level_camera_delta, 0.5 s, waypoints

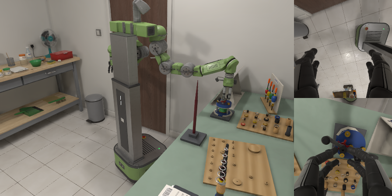R 556 654 1431, 0 100 0, 35 0 94, 22, tips 18 -19 147, 18 19 146, -18 19 146, -18 -19 146. L -367 696 2189, 0 100 0, 61 0 -79, 126, tips 18 74 147, 18 -74 147, -18 -74 147, -18 74 147. Base. Camera 820, -1 41 91, 100 3 0

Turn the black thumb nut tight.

R495500519501365499499t500501500i500500500m500500500r500501500 L500500500500500500500 B501500500
